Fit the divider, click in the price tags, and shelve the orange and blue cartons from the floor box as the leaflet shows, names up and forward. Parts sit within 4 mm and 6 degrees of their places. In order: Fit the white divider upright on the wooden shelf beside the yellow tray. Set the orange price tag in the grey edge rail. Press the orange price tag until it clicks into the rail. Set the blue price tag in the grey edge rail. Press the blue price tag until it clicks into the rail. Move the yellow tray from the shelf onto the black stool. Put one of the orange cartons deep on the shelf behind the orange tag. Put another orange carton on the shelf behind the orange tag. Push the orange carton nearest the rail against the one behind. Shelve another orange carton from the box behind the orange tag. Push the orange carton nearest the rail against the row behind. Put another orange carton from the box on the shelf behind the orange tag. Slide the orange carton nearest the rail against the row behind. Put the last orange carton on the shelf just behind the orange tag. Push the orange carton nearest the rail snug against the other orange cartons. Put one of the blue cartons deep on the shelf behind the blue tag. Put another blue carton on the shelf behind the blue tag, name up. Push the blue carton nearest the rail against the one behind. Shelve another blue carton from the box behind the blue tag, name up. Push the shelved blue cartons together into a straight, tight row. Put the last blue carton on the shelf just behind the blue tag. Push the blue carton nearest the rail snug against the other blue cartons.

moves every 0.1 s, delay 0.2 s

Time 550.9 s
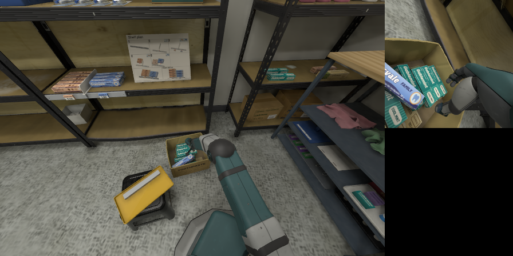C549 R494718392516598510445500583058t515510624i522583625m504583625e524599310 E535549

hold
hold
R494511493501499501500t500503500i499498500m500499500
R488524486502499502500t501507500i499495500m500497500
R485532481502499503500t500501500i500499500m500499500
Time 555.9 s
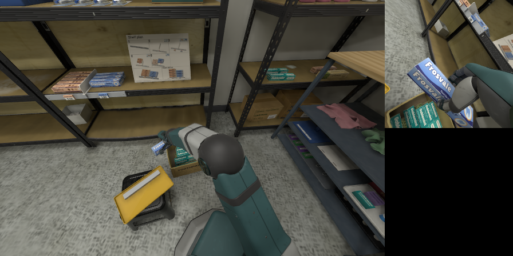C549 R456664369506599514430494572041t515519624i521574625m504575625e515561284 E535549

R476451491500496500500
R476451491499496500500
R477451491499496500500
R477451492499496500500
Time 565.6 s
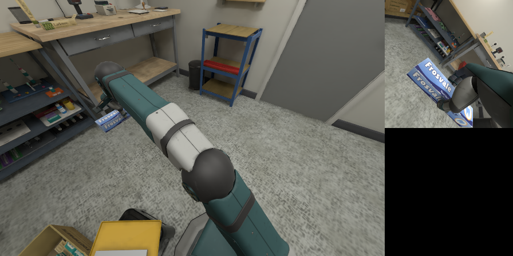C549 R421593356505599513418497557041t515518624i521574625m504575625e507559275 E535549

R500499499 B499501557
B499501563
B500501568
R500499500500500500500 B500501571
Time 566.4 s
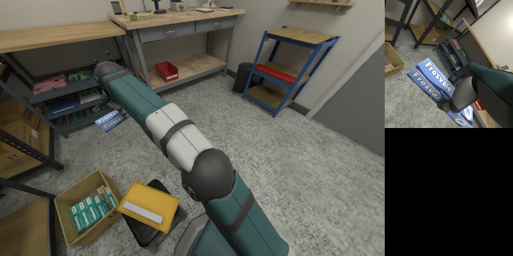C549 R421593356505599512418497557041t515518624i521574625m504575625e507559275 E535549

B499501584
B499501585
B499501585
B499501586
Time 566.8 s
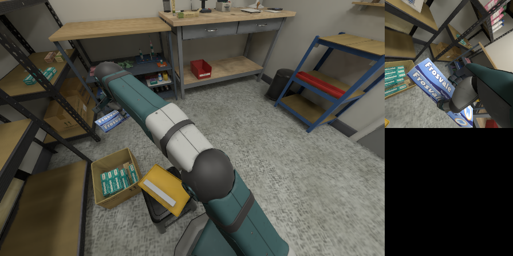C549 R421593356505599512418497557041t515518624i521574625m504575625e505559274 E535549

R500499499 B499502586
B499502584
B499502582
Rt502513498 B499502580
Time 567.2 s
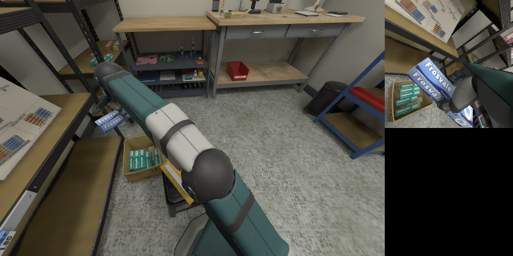C549 R421593356505599512418497557041t515518624i521574625m504575625e505559274 E535549

B499502577
B498502574
B498502569
B498502566
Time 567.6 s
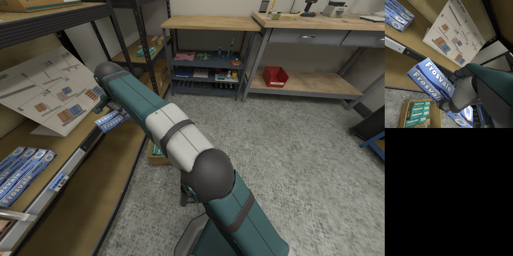C549 R421593356505599512418497557041t516518624i521574625m504575625e505559274 E535549

R501499500 B498502562
B498502557
B498502553
B498502547
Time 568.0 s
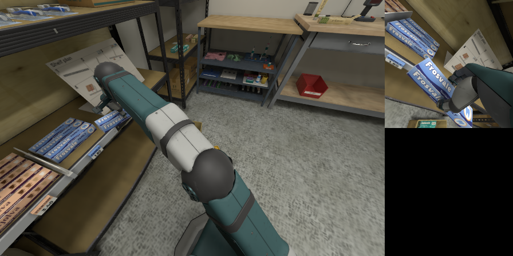C549 R421593356505599512418497557041t516518624i521574625m504575625e507559275 E535549

B498503541
R501499500 B499503534
B499503528
B499503520
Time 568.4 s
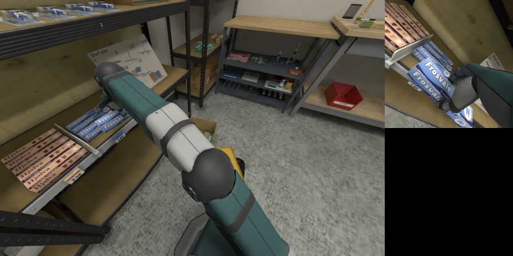C549 R421593356505599513418497557041t516518624i521574625m504575625e507559275 E535549

R500499500 B499503514
R501499501 B499503508
hold
hold
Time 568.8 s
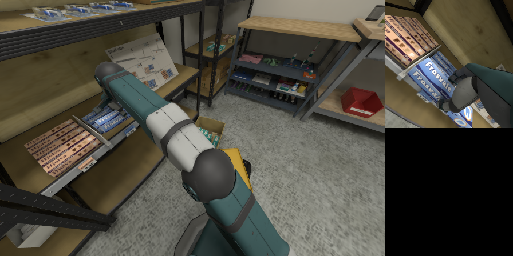C549 R421593356505599513418497557041t516518624i521574625m504575625e507559275 E535549

Rt500513498
hold
hold
R500514502501498499500 B500500500
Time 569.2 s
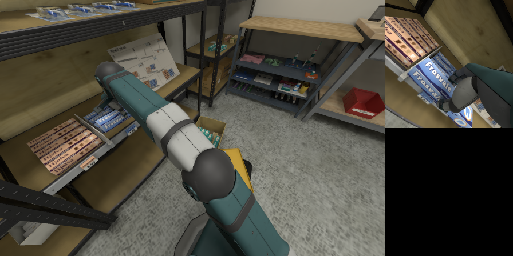C549 R422593356505599513418497557041t515518624i521574625m504575625e507559275 E535549

R498529505502497499500
R495538509503496499500
R492536510503496499500
R487530512
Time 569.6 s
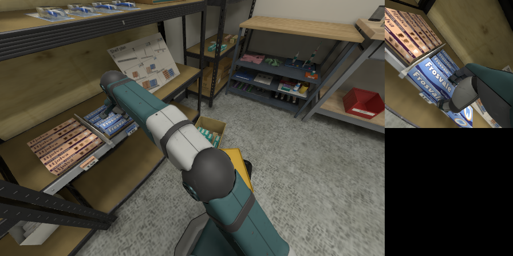C549 R420606359506598516416496554041t515518624i521574625m504575625e507560276 E535549

R484520512501499500500
R488515508500499500500
R495512503t500510498i500494499m500497499
R499507500t500503500i500498500m500499500
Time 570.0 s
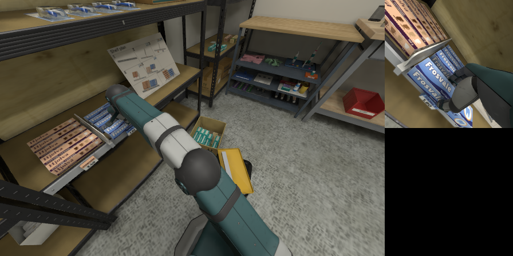C549 R415615363507598517415497552041t515518624i521574625m504575625e501569280 E535549

Rt500499500i500501500m500501500
Rt500497500i500503500m500503500
Rt500495500i500505500m500505500
Rt500494500i500506500m500506500
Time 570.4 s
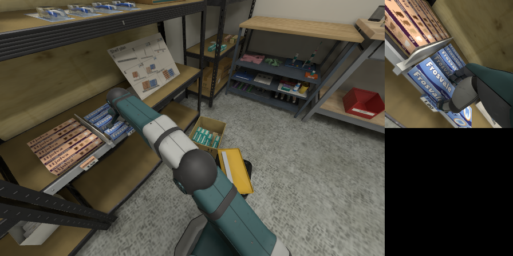C549 R415616363506598517415497552045t515517624i521576626m504576625e501569280 E535549

Rt500497500i500504500m500503500
hold
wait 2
R501497500503502505500
R503494500506504510500
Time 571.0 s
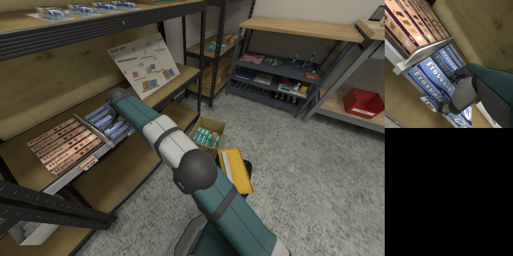C549 R415616363507598517415497552054t515512624i521581626m504581625e501569280 E535549

R505492500508505514500
R504494500508505515500
R504494499508505515500
R504494500507504515500
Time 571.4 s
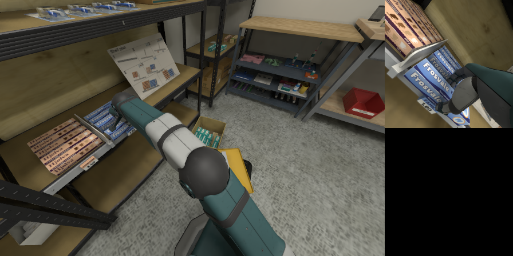C549 R415614364490596527421476556054t515512624i521581626m504581625e508558275 E535549

R504494500507504514500
R503495500506503512500
R498497503503501507500
R492500506501500502500
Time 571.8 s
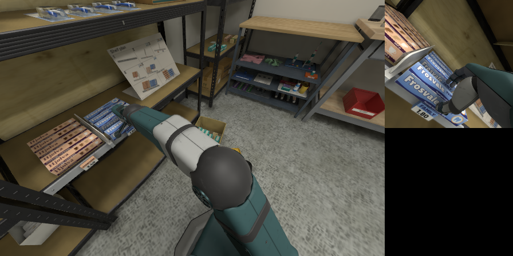C549 R416611364474589536430457557054t515512624i521581626m504581625e513552271 E535549

R488501507
R488499507
R489500507
R490500506t501502500
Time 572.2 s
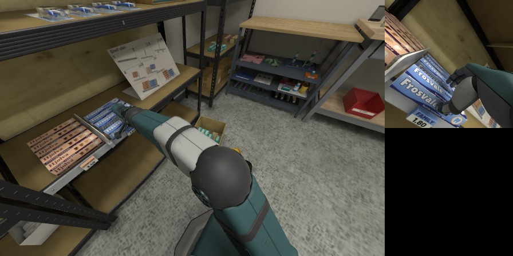C549 R413611366471588538432453556055t515512624i521581626m504581625e510555273 E535549

R493500504
hold
hold
R500500500500500500500
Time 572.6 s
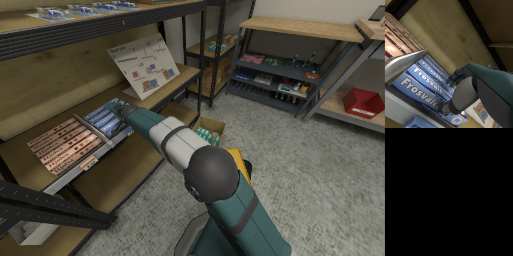C549 R409611369471588538432453556054t515512624i521581626m504581625e508558275 E535549

hold
hold
R510493493t500501500
R520487486t500494500i500506500m500506500
R528481480500501500500t500482500i500517500m500518500
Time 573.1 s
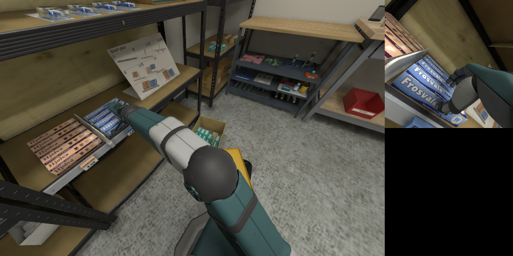C549 R412609367471588538432453556053t515513624i521582626m504581625e509556274 E535549

R530481478500501500500t500478500i500521500m500524500
R532479474t500481498
R532479472i500508498
R531479471i500504499
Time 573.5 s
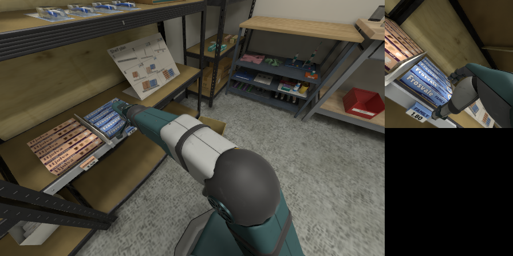C549 R423602358471587539433452556096t515492624i521602625m504603626e520545264 E535549

R531479470m500501500
R531479470
R529479472
R525482476
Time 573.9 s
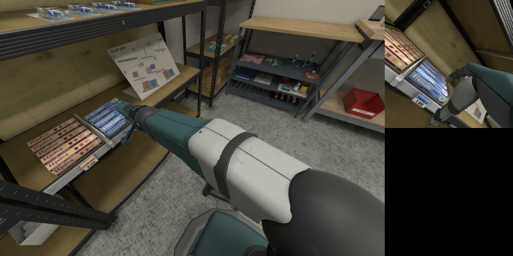C549 R436593345471587539433452557096t515488623i521606624m504606626e533536251 E535549

R519486482
R511493490
hold
R500500500
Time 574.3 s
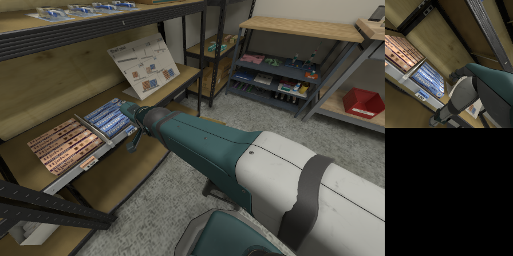C549 R444587337471587539433452557096t515488623i521606624m504606626e541532242 E535549

hold
hold
hold
hold
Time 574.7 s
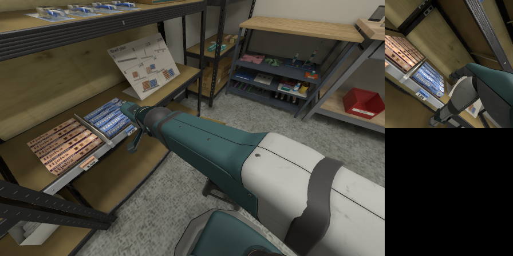C549 R444587337471588539433453557096t515488623i521606624m504606626e541532242 E535549

hold
hold
hold
hold
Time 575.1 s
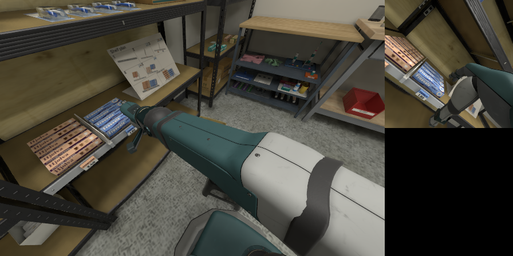C549 R444587337471588539433453557096t515488623i521606624m504606626e541532242 E535549

hold
